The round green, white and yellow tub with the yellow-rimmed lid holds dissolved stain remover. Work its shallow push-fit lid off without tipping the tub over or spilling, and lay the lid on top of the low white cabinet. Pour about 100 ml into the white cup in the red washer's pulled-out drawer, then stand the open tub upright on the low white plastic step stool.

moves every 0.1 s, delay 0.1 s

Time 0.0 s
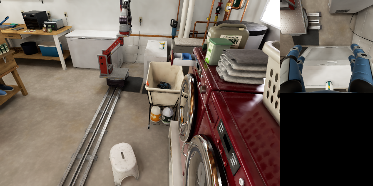C536 R445717999500600501512499599126t518426647i518574647m482574647r482426647e440572999

hold
B500505500
B500516500
B500532500
B500546500
B500555500
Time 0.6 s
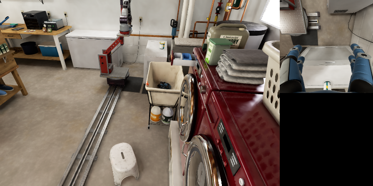C536 R446717999500600501512499599126t518426647i518574647m482574647r482426647e440572999

B501559501
B501557501
B500549500
B500537500
B500522500
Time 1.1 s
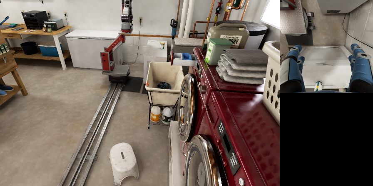C536 R450717999500600501512499599126t518426647i518574647m482574647r482426647e444572999

hold
hold
hold
hold
hold
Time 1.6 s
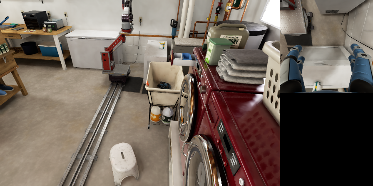C536 R450717999500600501512499599126t518426647i518574647m482574647r482426647e445572999

hold
R502504500e503504500
R504512500e506512499
R509519499e512519498
R513521498e515521497
R513517498e514517497
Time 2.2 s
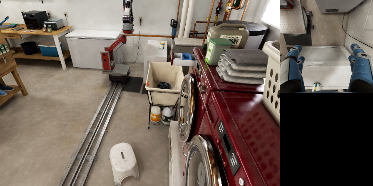C536 R453723999500600501512499599126t518426647i518574647m482574647r482426647e447577999

R508510499e508510499
hold
hold
R502500500500501500500
R506499501500503500500
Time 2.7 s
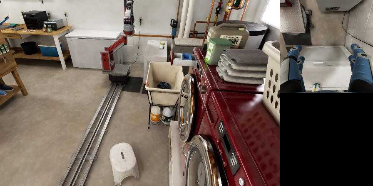C536 R456727999500600501512499599126t518426647i518574647m482574647r482426647e451581999

R515498503501508500500
R525497505503513500500
R536495505504518499500
R543493505504521499500
R547493504504523500500
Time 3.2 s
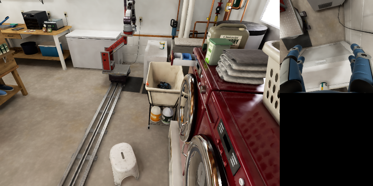C536 R468725999501600505533495594126t518426647i518574647m482574647r482426647e457581999

R549493503505524500500
R550493501505525500500
R550492499505524499500
R551492496504524499500
R551493494505524500500
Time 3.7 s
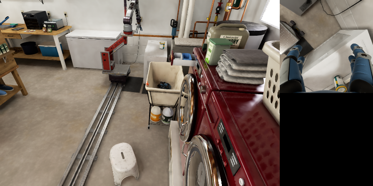C536 R494721999504599512570488570126t518426647i518574647m482574647r482426647e472579999

R551493492505524500500
R551493490505524500500
R551493488505524500500
R552493486505524500500
R551492484505524499500
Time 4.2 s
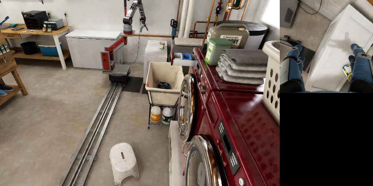C536 R521717999510598518593485532126t518426647i518574647m482574647r482426647e485579999

R551493481505524499500
R550493479506523500500
R551493477506523500500
R550493475506524500500
R549493473506524500500
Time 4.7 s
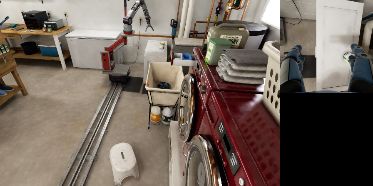C536 R548713999518596522598484488126t518426647i518574647m482574647r482426647e497578999

R548493470506523500500
R548493468506523499500
R547493465506523499500
R546493464507523500500
R545493461507523500500
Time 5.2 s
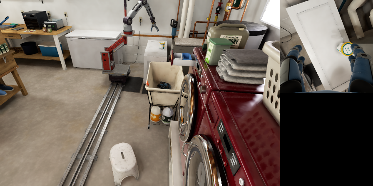C536 R574709999528593523584488447126t518426647i518574647m482574647r482426647e507578999

R544494460507523499500
R542493458507523499500
R540493458507522499500
R533494461506519499500
R526496469504515499500
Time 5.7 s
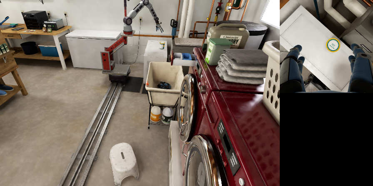C536 R596705999537590522556497417126t518426647i518574647m482574647r482426647e516579999

R516497480503510499500
R508498490
R502499496500502500500
hold
R500501500500500500500
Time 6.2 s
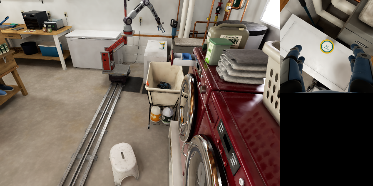C536 R602704999540589520545500411126t518426647i518574647m482574647r482426647e518579999

hold
hold
hold
R501503500e502503500
R503509500e505507500
R503517499e508512500
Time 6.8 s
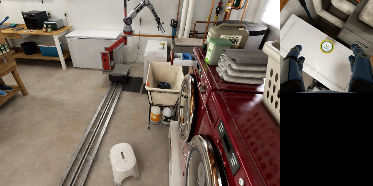C536 R602705999541589521545500411126t518426647i518574647m482574647r482426647e519579999

R501521500e509515500
R501524500e509517500
R500525500e509518500
R500523500e508517500
R500521500e507516500
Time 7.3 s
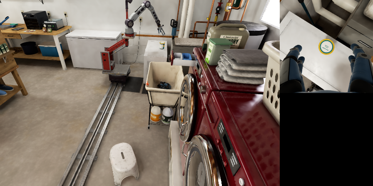C536 R603716999541589521545500411126t518426647i518574647m482574647r482426647e523588999

R500520500e506516500
R499521500e506517500
R499522500e505517500
R499522500e505518501
R499522500e505518501
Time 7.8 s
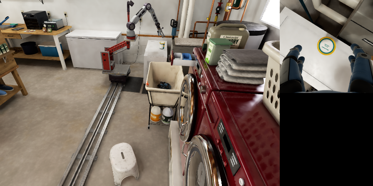C536 R603727999541589521545500411126t518426647i518574647m482574647r482426647e527596999

R499520500e504517500
R499520500e504517500
R499521500e504517500
R499518500e502516500
R498513500e499512499
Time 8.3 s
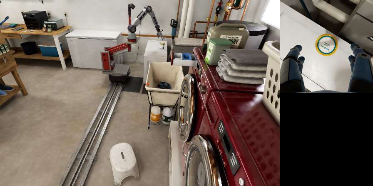C536 R603738999541589521545500411126t518426647i518574647m482574647r482426647e529606999

hold
hold
hold
hold
hold
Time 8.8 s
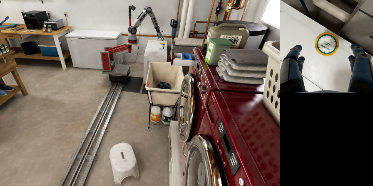C536 R602741999541589521545500411126t518426647i518574647m482574647r482426647e529609999

R502505501t500501500i500499500m500499500r500501500
R504512502t500502500
R508523504t500508503i500487504m500487504r500513504
R512531505t500501500i500499500m500499500r500501500
R514536506t500502501i500497501m500497501r500503501
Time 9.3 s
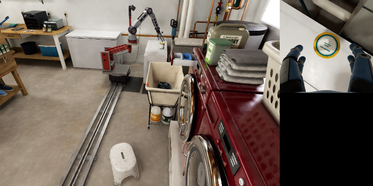C536 R605748999540589520545500411121t518431648i518568648m482568648r482432648e532612999

R512534506t500510502i500485503m500485503r500515503
R510529505t500499499i500503499m500503499r500497499
R508522504t500501500i500499500m500499500r500501500
R505514502t500494497i500510496m500509496r500491496
R503507501i500505497
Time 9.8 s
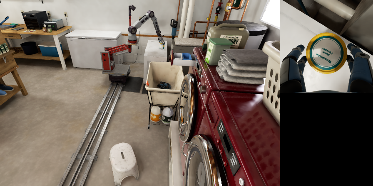C536 R610763999540589520545500411118t518432648i518566649m482566649r482434649e542626999

Ri500504498m500504498r500496498
hold
R500500500
Rt500506500i500496500m500496500r500504500
Rt500510500i500493500m500493500r500507500
Rt500512500i500490500m500490500r500510500
Rt500509500i500489500m500489500r500511500
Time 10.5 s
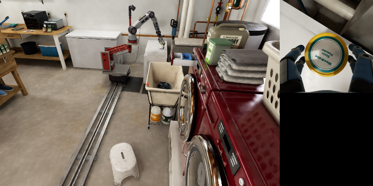C536 R611764999541589521545500411115t518436647i518566647m482566647r482434647e543627999

Rt500506500i500489500m500489500r500511500
Rt500493500i500501500m500489500r500511500
Rt500501502i500489502m500492501r500508501
Rt500518503i500467501m500473500r500528500
Rt500535500i500447493m500452493r500548493
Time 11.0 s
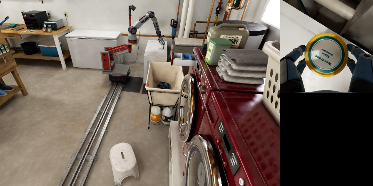C536 R611764999540589521545500411107t518438647i518560647m482554647r482445647e543627999

Rt500537498i500443490m500448489r500554489
R500501500500500499500
R500503501501500498500
R499504501502500496500i500443489
R498504500503500494500t499534498
